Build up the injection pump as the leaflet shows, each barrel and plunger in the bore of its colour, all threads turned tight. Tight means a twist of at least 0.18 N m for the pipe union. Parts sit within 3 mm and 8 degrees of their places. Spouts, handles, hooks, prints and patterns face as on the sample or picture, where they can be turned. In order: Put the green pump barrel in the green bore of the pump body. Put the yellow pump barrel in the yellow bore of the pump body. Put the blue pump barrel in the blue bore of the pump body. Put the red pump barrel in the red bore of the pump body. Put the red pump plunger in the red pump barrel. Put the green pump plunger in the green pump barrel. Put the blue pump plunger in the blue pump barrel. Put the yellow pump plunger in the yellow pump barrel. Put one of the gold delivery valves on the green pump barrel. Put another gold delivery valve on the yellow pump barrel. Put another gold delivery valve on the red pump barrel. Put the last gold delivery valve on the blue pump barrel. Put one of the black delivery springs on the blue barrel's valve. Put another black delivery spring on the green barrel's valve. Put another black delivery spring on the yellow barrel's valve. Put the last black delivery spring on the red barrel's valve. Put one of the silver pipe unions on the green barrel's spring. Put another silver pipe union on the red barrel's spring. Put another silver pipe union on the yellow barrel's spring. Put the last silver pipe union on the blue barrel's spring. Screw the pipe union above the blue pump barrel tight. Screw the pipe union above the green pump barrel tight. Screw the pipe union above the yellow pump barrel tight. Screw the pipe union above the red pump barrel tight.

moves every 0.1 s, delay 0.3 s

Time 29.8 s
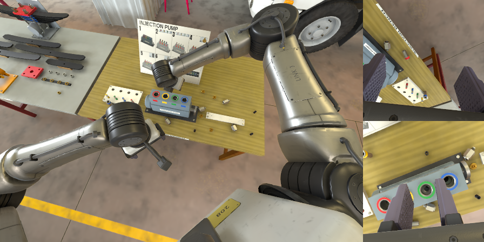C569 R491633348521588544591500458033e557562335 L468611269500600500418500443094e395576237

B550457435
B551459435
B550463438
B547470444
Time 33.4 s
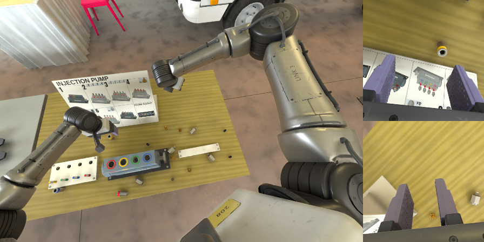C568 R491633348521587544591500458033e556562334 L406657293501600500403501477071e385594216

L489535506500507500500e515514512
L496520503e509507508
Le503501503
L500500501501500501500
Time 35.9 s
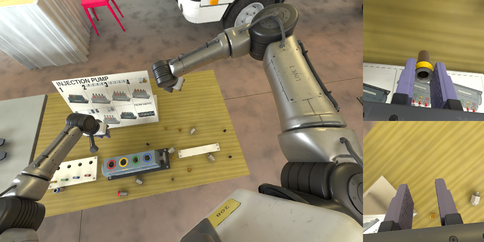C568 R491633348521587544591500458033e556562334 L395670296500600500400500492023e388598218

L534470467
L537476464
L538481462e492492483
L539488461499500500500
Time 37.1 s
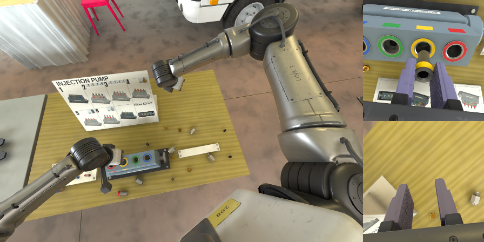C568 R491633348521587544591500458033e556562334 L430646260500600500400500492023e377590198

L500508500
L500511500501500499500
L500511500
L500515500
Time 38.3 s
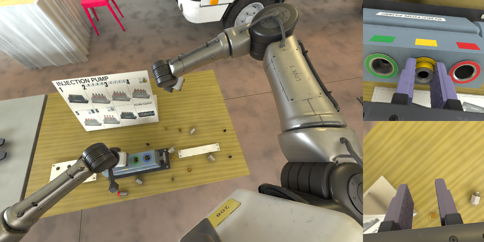C568 R491633348521587544591500458033e556562334 L430658260501600501400501492023e379596197

L500500500500500500510
L500499500500500500509
hold
hold
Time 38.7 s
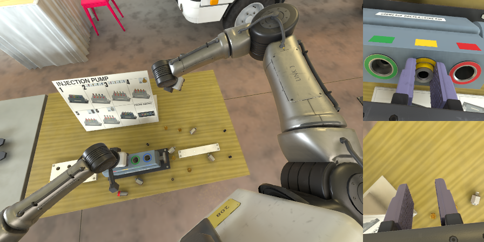C568 R491633348521587544591500458033e556562334 L430658260501600501400501492023e379596198

hold
hold
hold
hold
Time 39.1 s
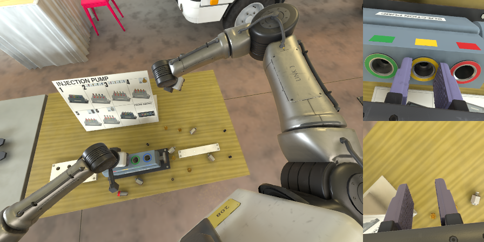C568 R491633348521587544591500458033e556562334 L430658260501600501400501492032e379596198

L500498500500500500539
L497495499
L480492493
L462492487
L450495482
L449498482500500501500
L450500482
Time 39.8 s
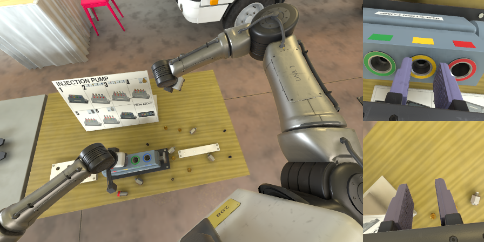C568 R491633348521587544591500458033e556562334 L429657260501600501400501492032e377594195

L450501483
L449503482e497487471
L449504482499500500500
L450505483
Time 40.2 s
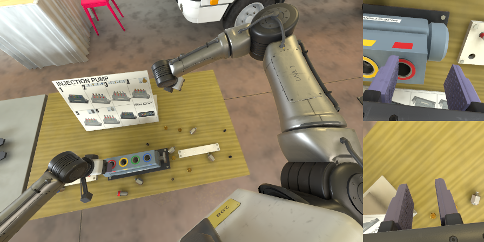C568 R491633348521587544591500458033e556562334 L407655252500600501400500492068e374589179

L451507483
L451509482
L450510482
L451511483
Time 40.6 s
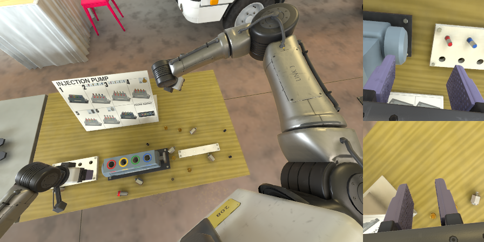C568 R491633348521587544591500458033e556562334 L386656245500600500400500492071e373585168

L451513484
L452517483
L454521484500500501500e500503504
L458527485
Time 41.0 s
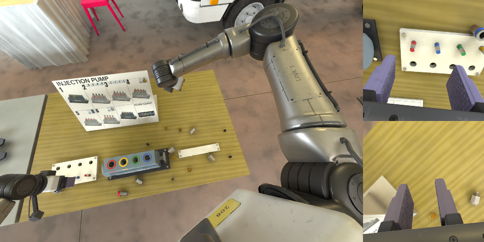C568 R491633348521587544591500458033e556562334 L368660238501600500400501492071e373584162

L463531488
L475533491
L487530495
L496519499
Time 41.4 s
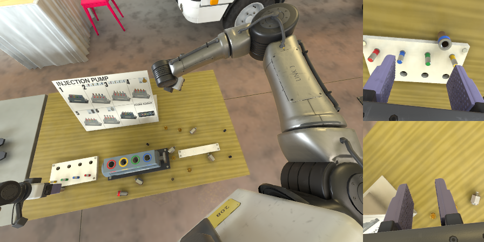C568 R491633348521587544591500458033e556562334 L349667232500600500400500492071e374586163

L499508500
hold
hold
L500509500499500500460
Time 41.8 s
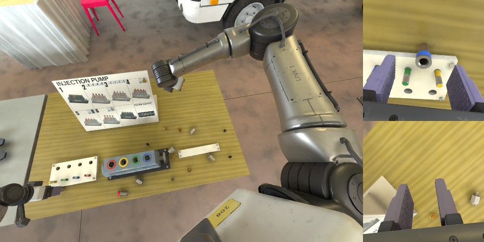C568 R491633348521587544591500458033e556562334 L339680228500600500400500492071e375592168

L500518500499500500460
L501518500500500500460
L501512500
L499505500500500500460
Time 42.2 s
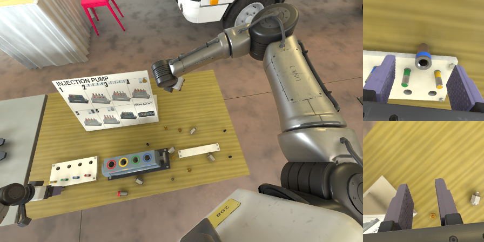C568 R491633348521587544591500458033e556562334 L339682228500600500400500492071e375593168

L499502500500500500460
L500500500500500500460
L501500500500500500460
hold
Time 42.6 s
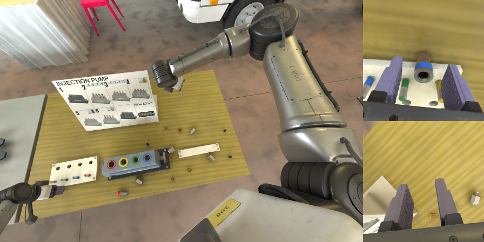C568 R491633348521587544591500458033e556562334 L339687228500600500400500492050e376596171

L500500500
hold
hold
L500493500
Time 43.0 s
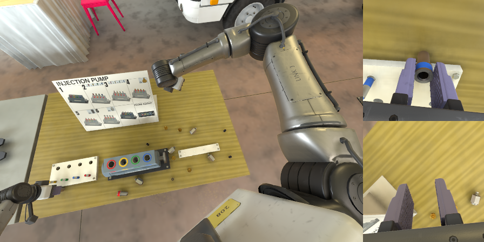C568 R491633348521587544591500458033e556562334 L339687228500600500400500492023e376596171

L501484500
L505467502
L513454505
L524450508e495473482
L534455511
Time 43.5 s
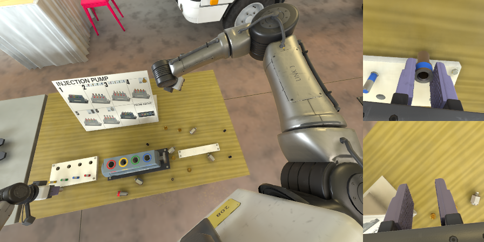C568 R491633348521587544591500458033e556562334 L340685228500600500400500492023e375594169

L542463514
L547469515
L550474516
L552477517
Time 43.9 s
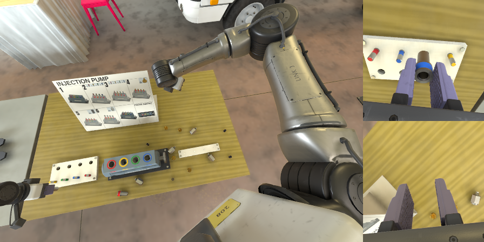C568 R491633348521587544591500458033e556562334 L351664232499600500400499492023e374585162

L553481518
L554484518
L554486518e498500520
L554487517e498500524
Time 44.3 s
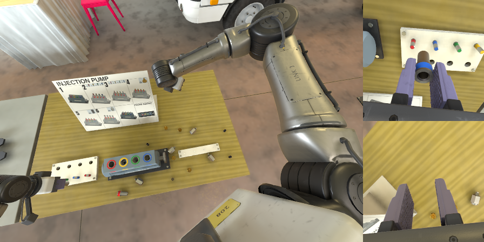C568 R491633348521587544591500458033e556562334 L371654238499600500400499492023e373582160

L555489518e498501528
L555491517
L556492518
L555493518
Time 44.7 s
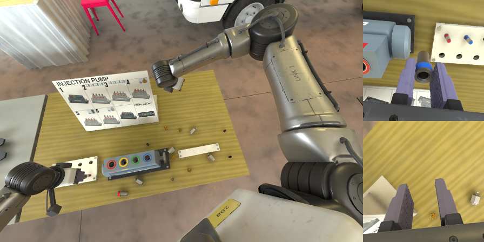C568 R491633348521587544591500458033e556562334 L393648245499600500400499492023e373582167

L555494518
L555495517
L556497517
L556498518e516510551
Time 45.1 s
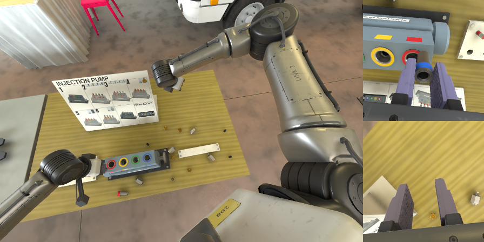C568 R491633348521587544591500458033e556562334 L416645253500600500400500492023e373585182

L555500518e520510552
L554502518e524512551
L546505514e523514541
L535506511e519511530
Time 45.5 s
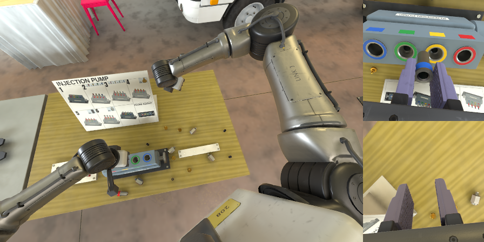C568 R491633348521587544591500458033e556562334 L436644259500600500400500492023e378590202

L519505505e511506516
L506502502
hold
hold
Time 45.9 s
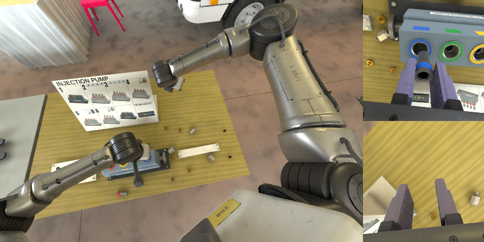C568 R491633348521587544591499458033e556562334 L456646265500600500400500492023e387595219

hold
hold
L500503499
L500507497
L500510498
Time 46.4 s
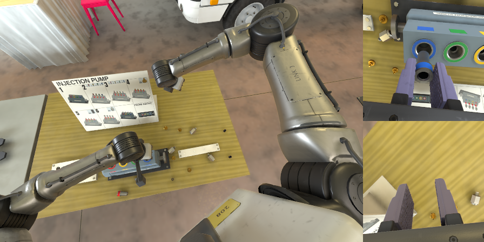C568 R491633348521587544591500458033e556562334 L457646265500600500400500492023e388595221

L500511499
L500515500
L500519500
L500520500
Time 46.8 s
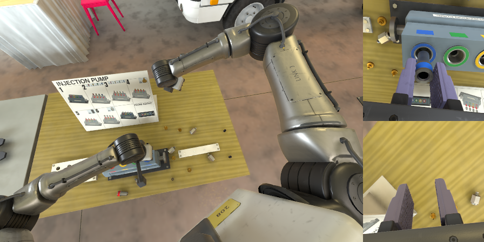C568 R491633348521587544591500458033e556562334 L457649265500600500400500492023e388596220

L500517500
L500510500
L500504500
hold
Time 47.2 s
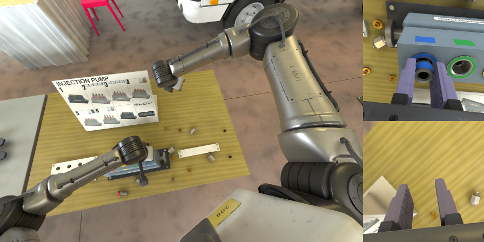C568 R491633348521587544591500458033e556562334 L457656265500600500400500492023e389600219

hold
L500500500500500500510
L500500500500500500509
hold
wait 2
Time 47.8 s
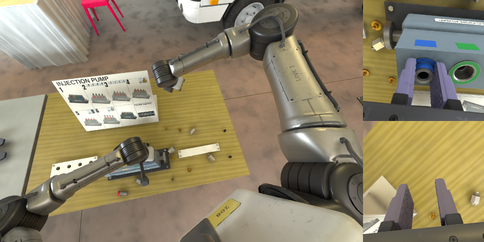C568 R491633348521587544591500458033e556562334 L457658265500600500400500492023e390602219

hold
hold
hold
L500497500500500500539
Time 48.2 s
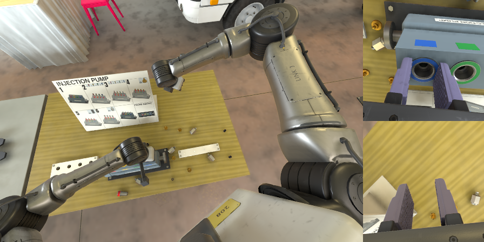C568 R491633348521587544591500458033e556562334 L457658265500600500400500492032e390602219

L500494500500503500500
L500495500500523500500
L500498500500544500500
L500500500500557500500e498481509
L498498498500556500500
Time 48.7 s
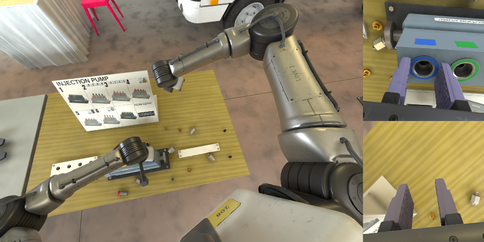C568 R491633348521587544591500458033e556562334 L457657265500600500400500496041e390601219

L488488489500542500500
L476480478500526500500
L466483469500517500500
L462492466500515500500
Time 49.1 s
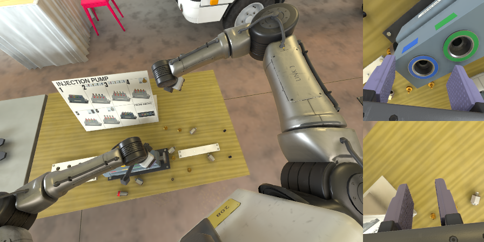C568 R491633348521587544591500458033e556562334 L456656264500600500424500565071e389594221

L462501465500514500500e478485449
L462507465499514500500
L463513465499515500500
L464517466500515500500
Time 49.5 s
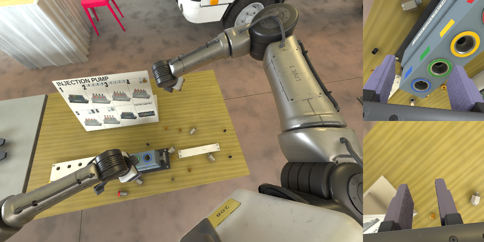C568 R491633348521587544591500458033e556562334 L442650252500600501444499583071e379587207

L466522467500515500500
L467528469500515500500
L471534473500515500500
L475539477500515500500
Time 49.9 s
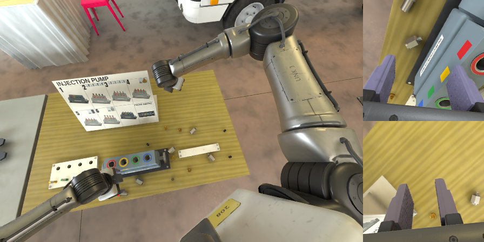C568 R491633348521587544591500458033e556562334 L427656238500600500462500593071e373583185

L481544483500515500500e502509491
L486547487500515501500
L492542493500515501500
L496533496500514500500
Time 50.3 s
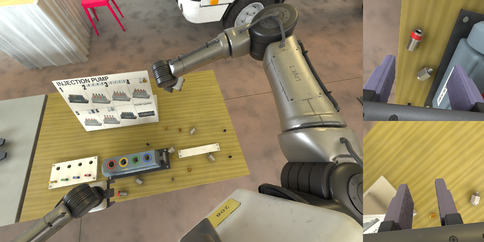C568 R491633348521587544591500458033e556562334 L416671227501600500483500598071e373585170

L499519499500509500500
hold
hold
hold
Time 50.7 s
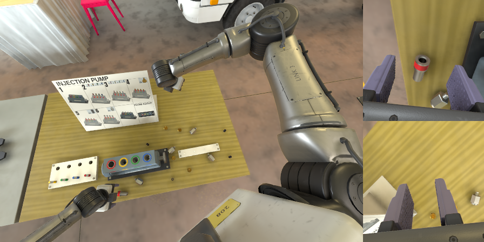C568 R491633348521587544591500458033e556562334 L413687224500600500503500600071e374590172

hold
L499513501500500500460
L499525501500500500460
L500525500500500500460
L500516500500500500460
